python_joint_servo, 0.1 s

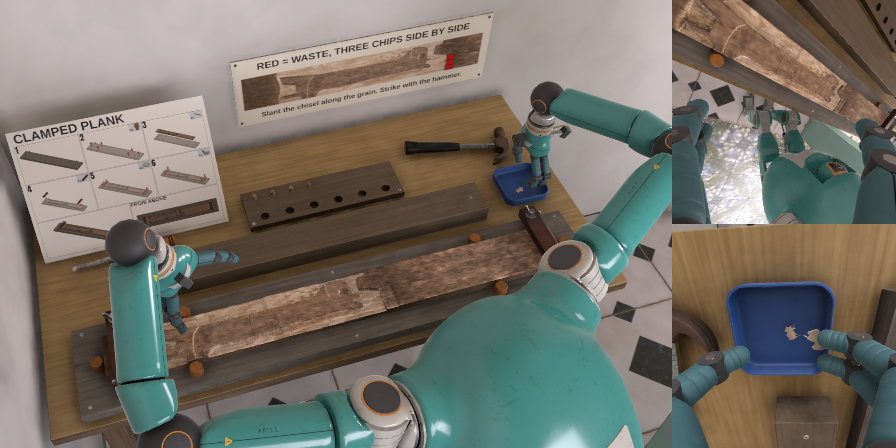R joints 95 114 -73 102 105 -77 -149, 437 -518 34, 3 -1 -100, -94 34 -3, 56, tips 0 -37 135, 12 35 137, -12 36 137. L joints 120 101 -56 94 -49 104 -46, 448 330 261, 2 -42 -91, 14 -90 42, 126, tips 0 75 145, 12 -74 147, -12 -75 147. Torso joints 336. Base. Camera -308 624 1376, 51 -39 -77, -61 -80 0
right.servo_j([1.661, 1.997, -1.279, 1.775, 1.834, -1.353, -2.601])
right.gripper.move(0.056)
right.move_thumb(0.000, -0.037, 0.135)
right.move_index(0.012, 0.035, 0.137)
right.move_middle(-0.012, 0.036, 0.137)
left.servo_j([2.091, 1.767, -0.981, 1.644, -0.858, 1.809, -0.800])
left.gripper.move(0.126)
left.move_thumb(0.000, 0.075, 0.145)
left.move_index(0.012, -0.074, 0.147)
left.move_middle(-0.012, -0.075, 0.147)
torso.move(0.336)
base.move(0.000, 0.000, 0.000)

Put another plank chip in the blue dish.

left.move_thumb(0.000, 0.076, 0.145)
